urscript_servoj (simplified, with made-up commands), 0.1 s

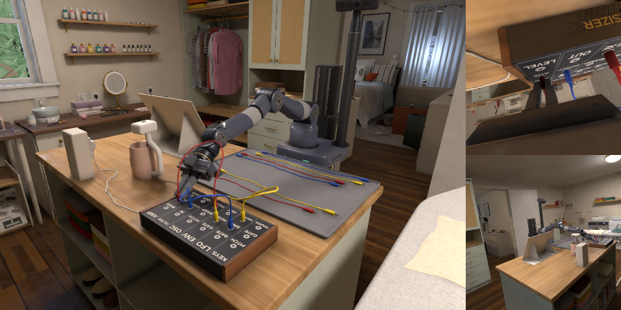R joints -3 78 22 13 27 -15, 916 65 67, 80 14 -58, -16 99 1, 10. Torso joints 459. Base. Camera 1377 697 470, -69 -63 -34, -67 74 -1
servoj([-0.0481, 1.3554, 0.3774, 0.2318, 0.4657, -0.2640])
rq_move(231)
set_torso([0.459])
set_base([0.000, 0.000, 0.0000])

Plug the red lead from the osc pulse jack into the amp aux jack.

servoj([-0.0479, 1.3574, 0.3737, 0.2315, 0.4678, -0.2630])
rq_move(255)
set_base([0.000, 0.000, -0.0001])
